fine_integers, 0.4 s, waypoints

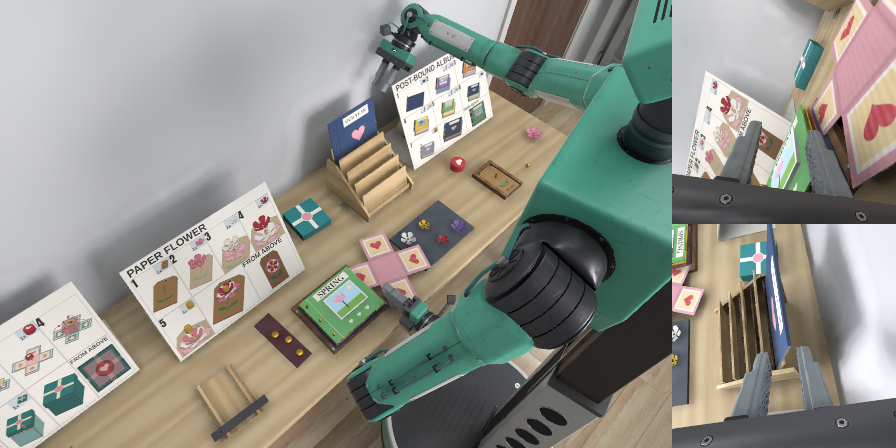R 722 -397 1099, 9 63 -77, 98 -19 -3, 24. L 369 59 874, 99 -15 -2, -5 -17 -98, 40. Base. Camera 112 671 2068, 34 -48 -81, -80 -60 1
72242,-39738,109879,-20053,-16409,-6910,2405,36915,5853,87373,-12946,12606,-14362,4019,0,0,0

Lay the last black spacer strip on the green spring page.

72227,-39680,109902,-20057,-16416,-6908,2405,34862,9221,90198,-14110,10488,-14582,4019,-7,-11,-2
